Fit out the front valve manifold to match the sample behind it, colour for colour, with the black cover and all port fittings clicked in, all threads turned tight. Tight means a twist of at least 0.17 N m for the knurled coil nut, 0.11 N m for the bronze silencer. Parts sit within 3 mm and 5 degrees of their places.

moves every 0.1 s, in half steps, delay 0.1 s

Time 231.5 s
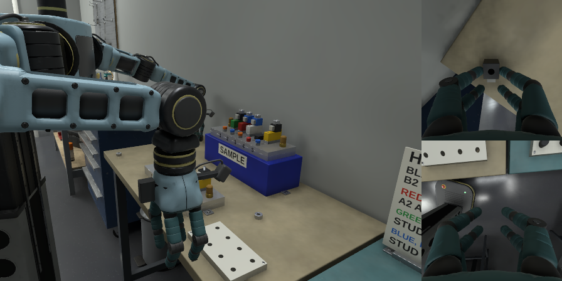C517 R489576348500600500547500412032t519476631i519524631m481524631r481476631e425508308 L483604599500600500474500403024t519521631i519480631m481481631r481518631e429521552

Lt500492498i500509497m500508497r500492497
L498496498t500488496i500516494m500513494r500487494
L498494496i500517494m500512495r500487495
L497490486500496500500t500489497m500508497
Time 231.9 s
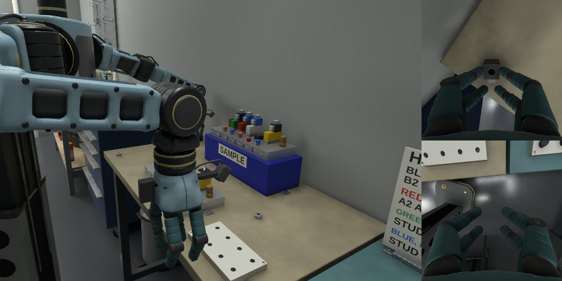C517 R489576348500600500547500412032t519476631i519524631m481524631r481476631e425508308 L483604598500600500474500403021t519518630i519481631m481491627r481508627e429521552

L493486471500494500500i500517494
L488478439500486500500e441458530
L481470407500480498500e423450536
L476460374500474498500
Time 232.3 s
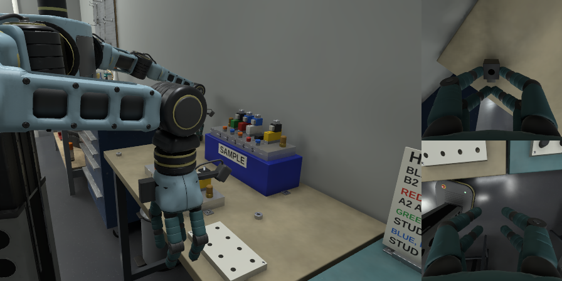C517 R489576348500600500547500412032t519476631i519524631m481524631r481476631e425508308 L483603594500600500477500403020t519518631i519481631m481493627r481506627e424518555

L471454352498468500500
L472450340498466500500
L472450336498464500500
L474448336498464500500
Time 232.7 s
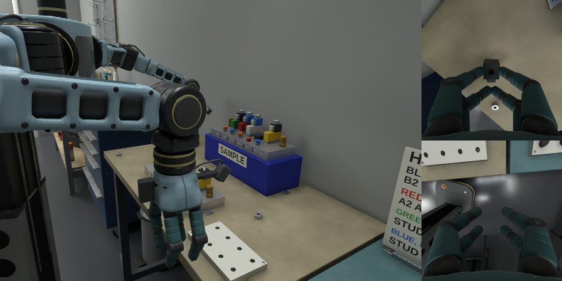C517 R489576348500600500547500412032t519476631i519524631m481524631r481476631e425509308 L479595568501600501497501400020t519518631i519481631m481493627r481506627e407510560

L474448336496464500500
L474448338496464500500
L472450338496464502500
L472450338498464502500
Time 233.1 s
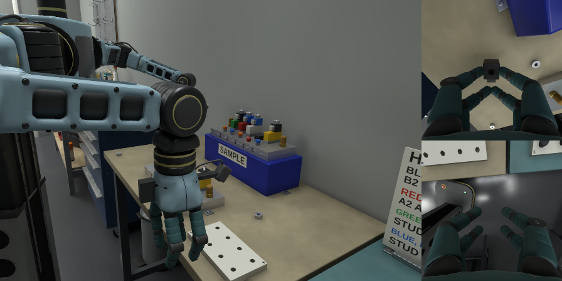C517 R489576348500600500547500412032t519476631i519524631m481524631r481476631e425509308 L476587544501600501515501401020t519518631i519481631m481493627r481506627e404509560

L472452338498466502500e550490495
L474456336498466500500e569486489
L474462340498466500500
L475472352498468500500
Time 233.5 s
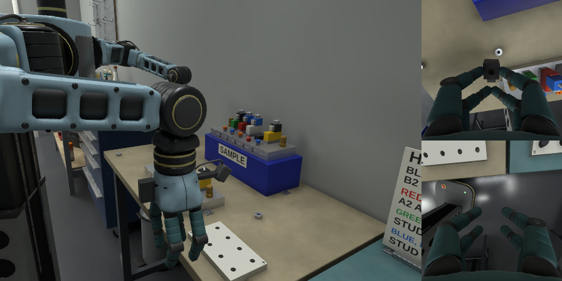C517 R489576348500600500547500412032t519476631i519524631m481524631r481476631e425508308 L471578514501600501537501407020t519518631i519481631m481493627r481506627e414507559

L477482370498470502500
L482496401498478502500
L487506433498484500500
L493508465498492500500
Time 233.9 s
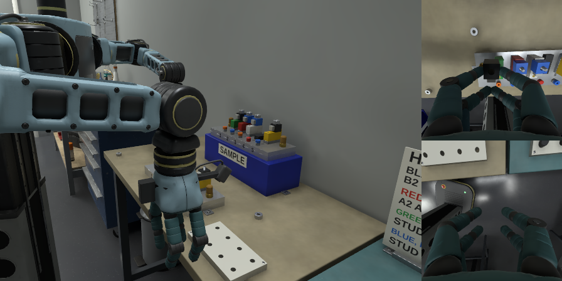C517 R489576347500600500547500412032t519476631i519524631m481524631r481476631e425508308 L468576493500600501551501414020t519518631i519481631m481493627r481506627e428507555

hold
hold
L498500500498500500500
hold
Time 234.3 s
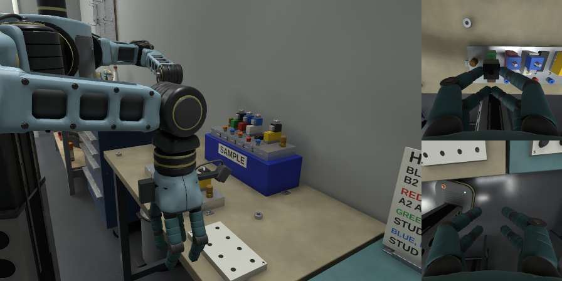C517 R489576347500600500547500412032t519476631i519524631m481524631r481476631e425508308 L468577490500600500553500415020t519518631i519481631m481493627r481506627e429508554

hold
L498500498500498500500
L498504498500496498500
L498506498
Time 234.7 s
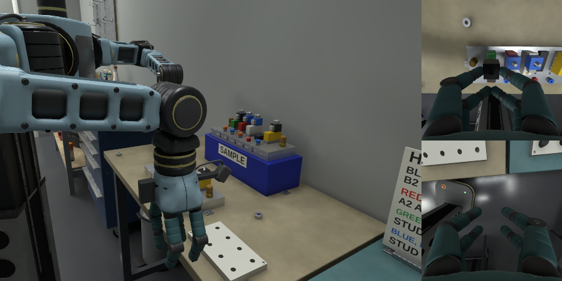C517 R489576347500600500547500412032t519476631i519524631m481524631r481476631e425508308 L468577490500600500554500416020t519518631i519481631m481493627r481506627e429508554

L498510500
L498514500
L498518500
L498524502498502504500
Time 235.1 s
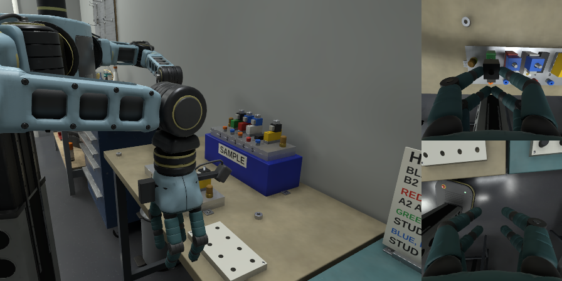C517 R489576347500600500547500412032t519476631i519524631m481524631r481476631e425508308 L468579489501600500555500416020t519518631i519481631m481493627r481506627e430509554

L498528502497502506500
L498528502
L498524500498502502500
L498520500
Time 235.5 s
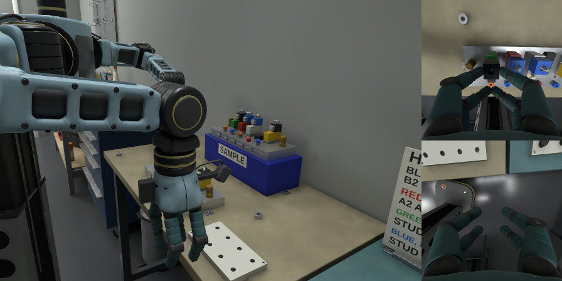C517 R489576347500600500547500412032t519476631i519524631m481524631r481476631e425508308 L468584490498600498554500416020t519518631i519481631m481493627r481506627e430511553

L496516500e506498497
L498514500502498496500e506496497
L498512500503496494500e504502498
L498508500e504502498
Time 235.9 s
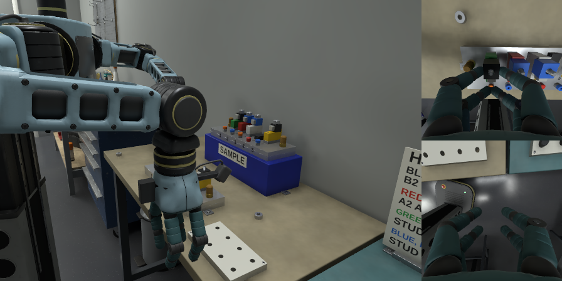C517 R489576347500600500547500412032t519476631i519524631m481524631r481476631e425509308 L468587489498600499554500416020t519518631i519481631m481493627r481506627e431511553

L498504500502498496500e500502500
hold
hold
hold
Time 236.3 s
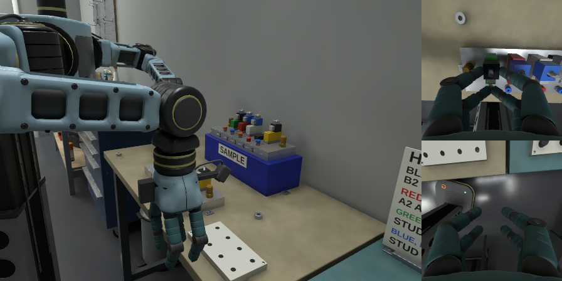C517 R489576347500600500547500412032t519476631i519524631m481524631r481476631e425508308 L468588489501600500555500416020t519518631i519481631m481493627r481506627e431511553

L498500500
Lt500495498i500509497m500502499r500498499
Lt500501500i500501500m500499500r500499500
L498498500t500502500i500498500m500498500r500502500
Lt500504500i500496500m500496500r500504500
L498492502500498500500t500505500i500495500m500492502r500510502
L498484504498496500500t500503500m500489503r500512503
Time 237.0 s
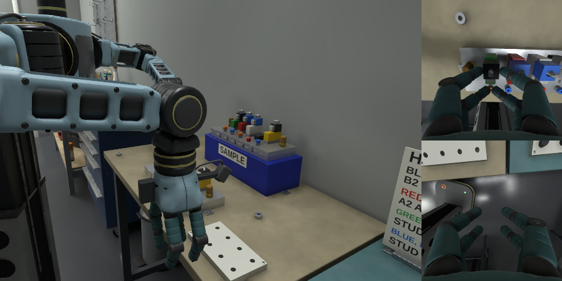C517 R489576347500600500547500412032t519476631i519524631m481524631r481476631e425508308 L468587489501600500555500417029t519522631i519477631m481488628r481510627e431511553

L503470510496488500500i500500499r500511503
L508456519490476501500i500501500m500493502r500508502
L515452533486460501500
L523460546478444502500i500501500m500497501r500503501
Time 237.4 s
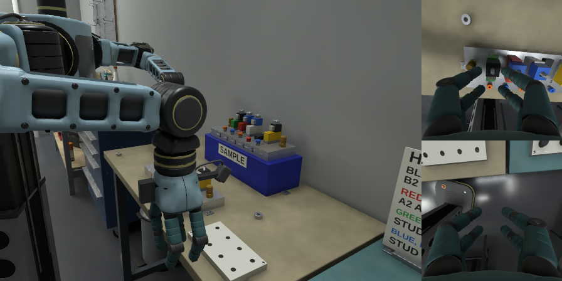C517 R489576347500600500547500412032t519476631i519524631m481524631r481476631e425508308 L469582491501600497562497422031t519523631i519476631m481480630r481520630e428510554

L528482558475432507500r500502501
L530506563473426509500
L533534567471422513500
L533560569471422515500
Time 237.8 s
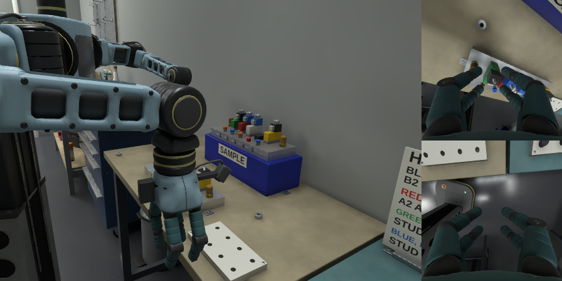C517 R489576347500600500547500412032t519476631i519524631m481524631r481476631e425508308 L475580501501598480590491458030t519523631i519477631m481478631r481523631e416509559

L533578567474426517500
L530584561475434516500
L523574550481448514500
L516556537487462509500
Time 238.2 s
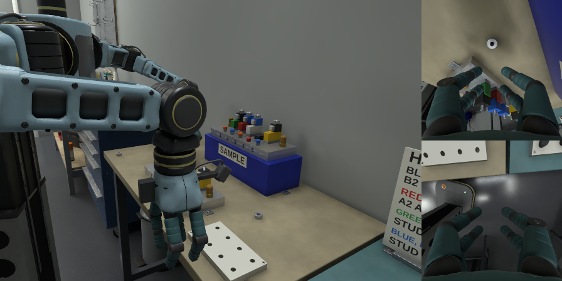C517 R489576348500600500547500412032t519476631i519524631m481524631r481476631e425508308 L480594512502594466600497497030t519523631i519477631m481478631r481523631e414513559

L508534523492476505500
hold
hold
L498500500500500500500
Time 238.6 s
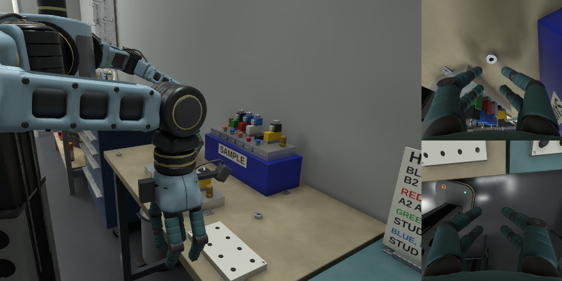C517 R489576348500600500547500412032t519476631i519524631m481524631r481476631e425508308 L482598515503593463600500508030t519523631i519477631m481478631r481523631e414515558

hold
hold
L498508500
L496516500
L496528500
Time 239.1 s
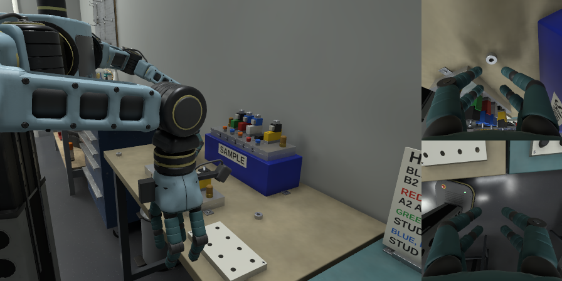C517 R489576348500600500547500412032t519476631i519524631m481524631r481476631e425508308 L481599515503593463600500507030t519523631i519477631m481478631r481523631e415515558

L498534500e514504497
L498532500
L500524500t500495500i500506500m500505500r500495500
L498514500i500507500
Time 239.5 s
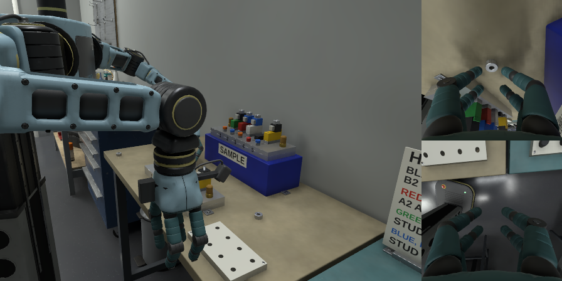C517 R489576348500600500547500412032t519476631i519524631m481524631r481476631e425509308 L481604514503593462600500507028t519522631i519478631m481478631r481522631e417516558

L498508500t500495500i500505500m500505500r500495500
Lt500495500i500505500m500505500r500495500
Lt500495500i500504500m500504500r500495500
Lt500498499i500504499m500503499r500496499
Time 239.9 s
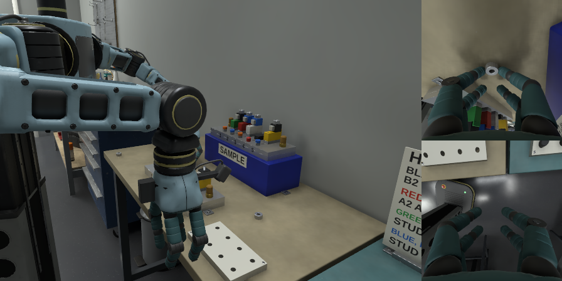C517 R489576348500600500547500412032t519476631i519524631m481524631r481476631e425509308 L481605514503593463600500507018t519517631i519483631m481484631r481516631e417516558

Lt500496498i500509497m500507497r500493497
L498498500t500494497i500512495m500509496r500491496
L498494500r500493497
L502484496500496500500t500492498i500512496m500505498r500495498
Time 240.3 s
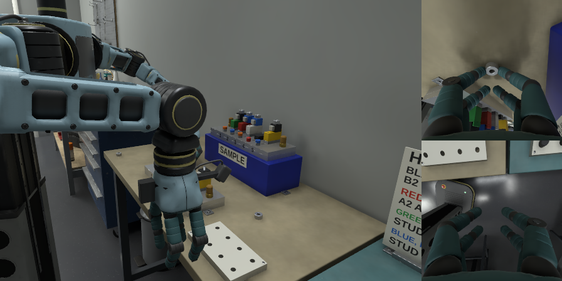C517 R489576348500600500547500412032t519476631i519524631m481524631r481476631e425509308 L481605514503593463600500507016t519517630i519484631m481492628r481508628e417516558

L509474487502488502500
L525454463506466503500
L542432436511442505500
L553410404513412507500
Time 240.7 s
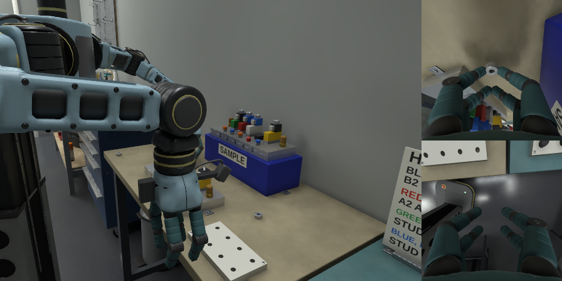C517 R489576348500600500547500412032t519476631i519524631m481524631r481476631e425509308 L484600511506594465598501519016t519516631i519484631m481493627r481507628e417515558

L553398382513390505500
L537400368508372501500
L515410364503366494500
L491434372497372488500e590488451
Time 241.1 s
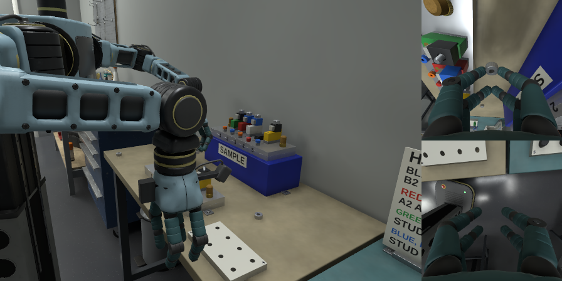C517 R489576347500600500547500412032t519476631i519524631m481524631r481476631e425509308 L493583489523596484561499579016t519516631i519484631m481493627r481507628e430511553

L475456388492386485500e587500443
L470482415490414485500
L472498442493440489500
L481506470495466492500
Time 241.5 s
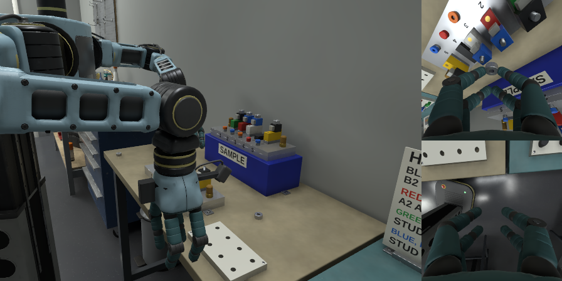C517 R489576347500600500547500412032t519476631i519524631m481524631r481476631e425508308 L490577473536593497510499600016t519516631i519484631m481493627r481507628e443512545

hold
L494502499498496498500
L496500500498500500500
hold
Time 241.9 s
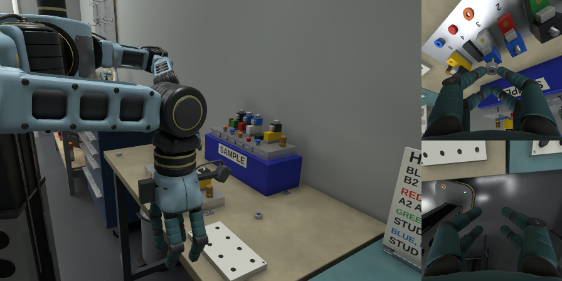C517 R489576347500600500547500412032t519476631i519524631m481524631r481476631e425508308 L488578472538593499503500600016t519516631i519484631m481493627r481507628e444513544

hold
L500500502500516500500
L500502502500528500500
L500502502500528500500
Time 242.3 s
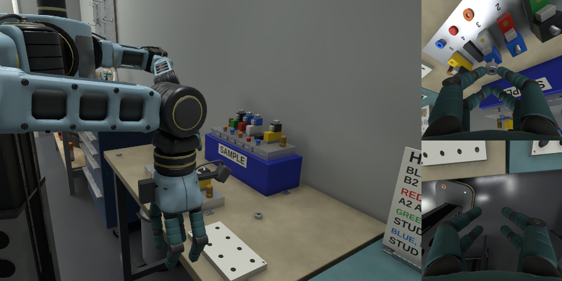C517 R489576347500600500547500412032t519476631i519524631m481524631r481476631e425508308 L489578471538593497508500600016t519516631i519484631m481493627r481507628e444513544

L498504502
L498506500500506500500
L498508500
L498508500
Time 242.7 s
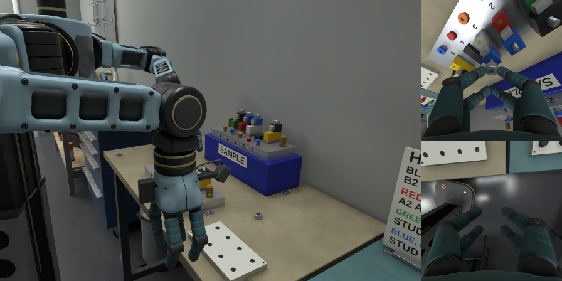C517 R489576347500600500547500412032t519476631i519524631m481524631r481476631e425508308 L489579471537593493517500598016t519516631i519484631m481493627r481507628e443513545

hold
L496504502
hold
hold
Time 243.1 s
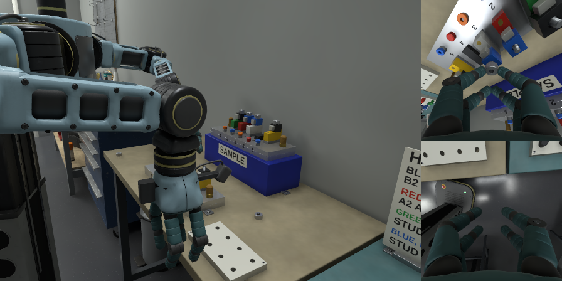C517 R489576347500600500547500412032t519476631i519524631m481524631r481476631e425508308 L489580471537593494517500599016t519516631i519484631m481493627r481507628e442514545

hold
L498498500
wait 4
L496504502t500491497i500516494m500505498r500495498
L496508502500508500500m500506498r500494498
L496510496500550500500e485492512
L493506493500598500500e474478521
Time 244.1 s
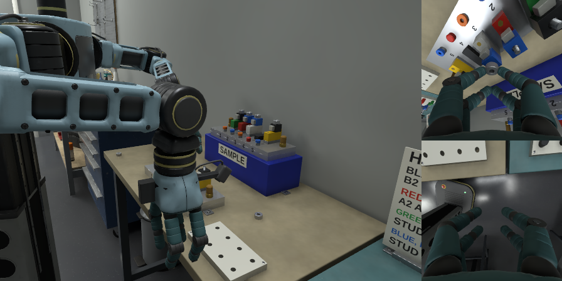C517 R489576347500600500547500412032t519476631i519524631m481524631r481476631e425508308 L489581471537593492520500598016t519516631i519484631m481494627r481506628e442514546

L489502491500632500500
L487500491498648500500
L485500493498652500500
L483500496498654500500
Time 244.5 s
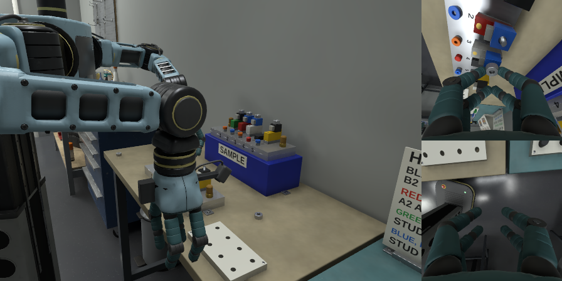C517 R489576347500600500547500412032t519476631i519524631m481524631r481476631e425509308 L487582469524593473574500567016t519516631i519484631m481494628r481506628e438510549

L482500498498654498500
L482500502496654500500
L482500506496654500500e552504457
L483500508498656500500
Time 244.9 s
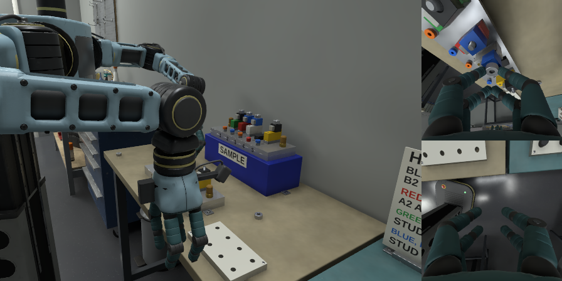C517 R489576347500600500547500412032t519476631i519524631m481524631r481476631e425509308 L484581468490593465597500474016t519516631i519484631m481494628r481506628e444511545

L485500512498656500500
L487500513500656500500
L489500515500654502500
L494500517500654502500
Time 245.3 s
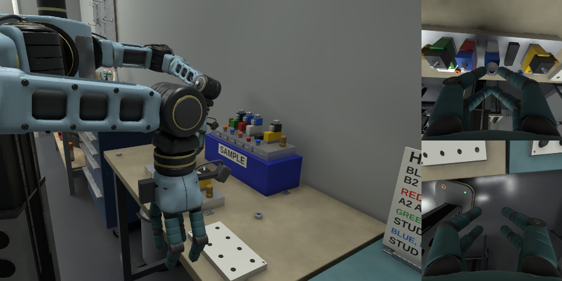C517 R489576347500600500547500412032t519476631i519524631m481524631r481476631e425509308 L481581471466593485539500408016t519516631i519484631m481494628r481506628e454511535

L498500516500654502500
L500500516500654500500e535480446
L504500516502656500500
L505500514502656500500
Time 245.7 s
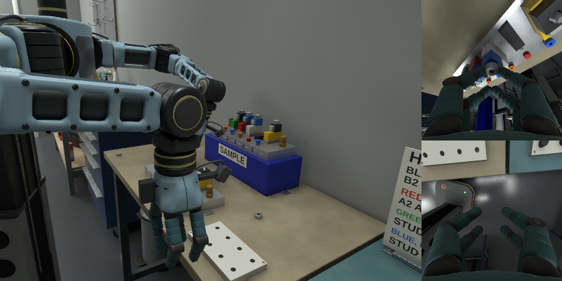C517 R489576347500600500547500412032t519476631i519524631m481524631r481476631e425509308 L481581474465593513464499407016t519516631i519484631m481494628r481506628e459510528

L509500511502656500500
L511500509502654500500
L513500505502654500500
L512500501502654500500
